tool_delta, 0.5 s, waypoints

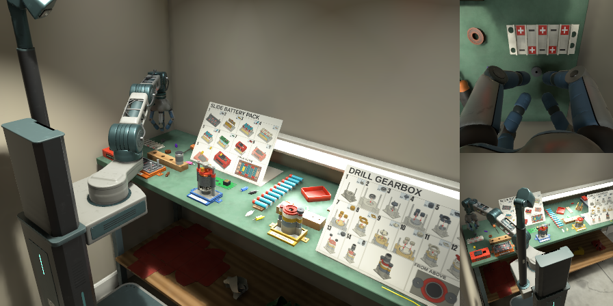R -353 699 1880, 0 100 0, -10 0 100, 34, tips 0 -26 158, 26 0 157, 0 26 157, -26 0 157. Base. Camera 791, 1 41 91, 100 -1 0

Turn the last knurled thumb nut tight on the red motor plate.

R500500571500500499501t500500500i500500500m500500500r499500500
